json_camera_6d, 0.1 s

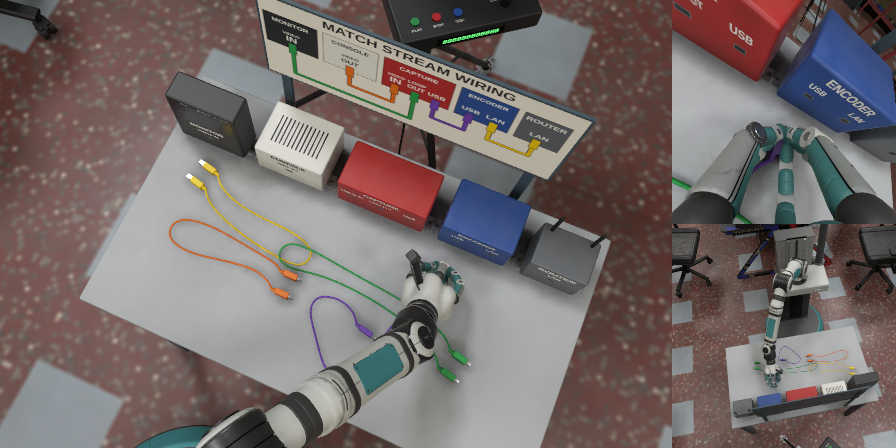R 204 91 1404, 33 -45 83, 76 65 5, 10, tips 0 -9 147, 5 1 145, 8 13 146, -6 14 145, -13 -7 146. Base. Camera 1403, 0 -30 -95
{"arm": {"position": [0.204, 0.091, 1.404], "rotation": [0.563, -0.613, -0.555, 0.759, 0.650, 0.052], "gripper": 0.010, "thumb": [0.000, -0.009, 0.147], "index": [0.005, 0.001, 0.145], "middle": [0.008, 0.013, 0.146], "ring": [-0.006, 0.014, 0.145], "little": [-0.013, -0.007, 0.146]}, "base": [0.000, 0.000, 0.000]}

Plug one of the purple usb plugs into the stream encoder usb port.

{"arm": {"position": [0.204, 0.091, 1.407], "rotation": [0.564, -0.612, -0.555, 0.758, 0.650, 0.053], "gripper": 0.000, "thumb": [0.000, -0.004, 0.144], "index": [-0.001, 0.001, 0.142], "middle": [0.006, 0.007, 0.143], "ring": [-0.006, 0.008, 0.143], "little": [-0.008, -0.003, 0.143]}, "base": [0.000, 0.000, 0.000]}
